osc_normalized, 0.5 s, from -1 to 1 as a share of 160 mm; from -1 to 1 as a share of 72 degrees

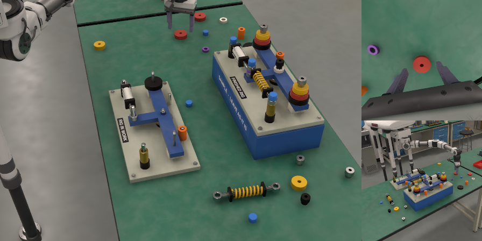R 877 134 843, 0 0 -100, -71 71 0, 73. Base. Camera 87 -1273 1837, 36 64 -67, 87 -49 -1

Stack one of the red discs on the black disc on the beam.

[0.002, 0.000, -0.149, 0.000, 0.000, 0.000, 0.08, 0.000, 0.000, 0.000]
